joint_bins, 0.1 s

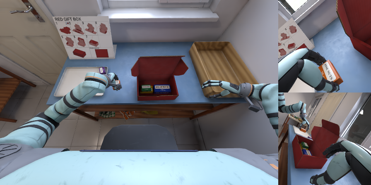R joints -12 58 18 104 147 -81 -36, 350 -362 904, 6 54 -84, 58 67 47, 59, tips 13 3 104, 18 75 105, 4 76 105. L joints 28 38 -35 133 54 -115 104, 420 134 870, 3 -17 -99, -99 -10 -1, 50, tips 13 -4 105, 18 -66 106, 3 -67 105. Torso joints 237. Base. Head 0 56. Camera 129 -1 1341, 44 0 -90, 0 -100 0

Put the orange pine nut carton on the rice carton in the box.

128 128 128 128 128 128 128 187 128 128 128 128 128 128 128 128 128 131 114 119 127 126 112 138 112 128 128 128 128 128 128 128 128 128 128 128 128 128 128 128
